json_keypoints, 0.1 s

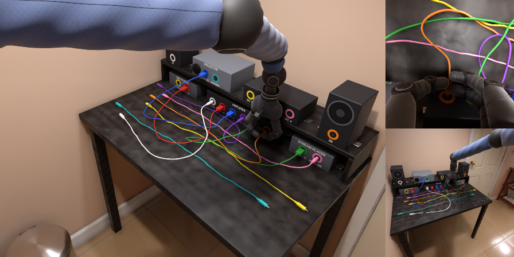R 508 -1025 31, 8 0 -100, 74 67 6, 0, tips 0 -13 159, 15 8 161, -15 11 161. Base. Camera -411 -650 775, 80 -10 -60, -12 -99 1
{"arm": {"points": [497.6, -1025.5, 150.8, 500.2, -1031.8, 30.6, 515.0, -1018.4, 31.8], "thumb": [0.0, -13.1, 159.1], "index": [15.2, 8.3, 160.6], "middle": [-15.2, 10.8, 160.9]}, "base": [0.0, 0.0, 0.000]}

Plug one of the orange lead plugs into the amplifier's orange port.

{"arm": {"points": [501.3, -1030.9, 151.9, 503.8, -1037.2, 31.7, 518.6, -1023.8, 33.0], "thumb": [0.0, 10.8, 141.9], "index": [15.2, -11.5, 147.4], "middle": [-15.2, -11.1, 147.6]}}
